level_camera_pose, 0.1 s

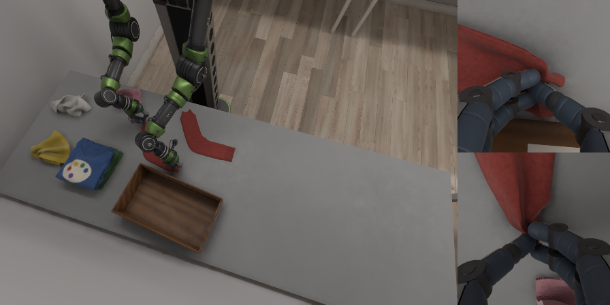R -458 1014 553, 0 100 0, -97 0 -25, 0, tips 0 -7 146, 12 4 146, -12 3 146. L -260 1014 304, 0 100 0, 93 0 -37, 0, tips 0 5 144, 12 -3 147, -12 -4 146. Base. Camera 1835, 1 94 34, 100 -1 0
R386753388500600500403500475000t500500500i500500500m500500500 L435753326500600500593500463000t500500500i500500500m500500500 B500500500

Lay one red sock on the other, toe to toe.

R386748388500600497403499475000t500527484i500480489m500480489 L435748326500600497593499464000t500475485i500520488m500519489
